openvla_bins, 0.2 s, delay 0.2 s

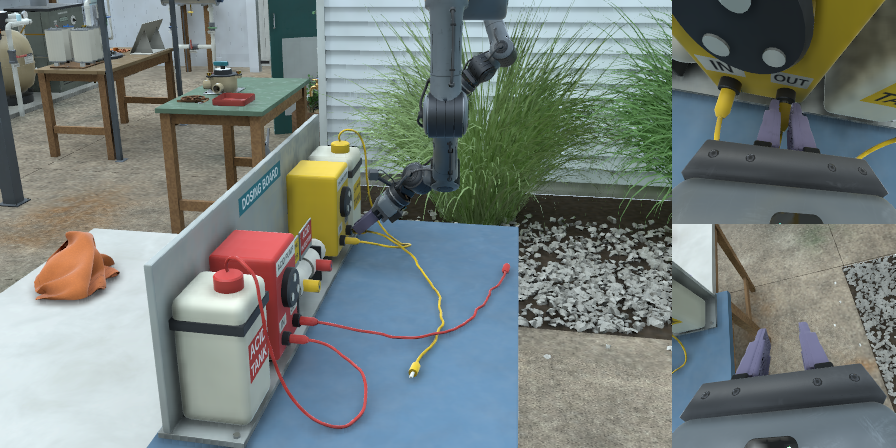R 309 -352 2417, -67 61 42, 26 -35 90, 40. L 64 7 2021, -71 59 38, 20 -35 92, 15. Base. Camera 810, -2 -94 -35

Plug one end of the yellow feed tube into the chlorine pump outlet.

128 128 128 128 128 128 109 124 125 128 128 128 129 1 128 128 128
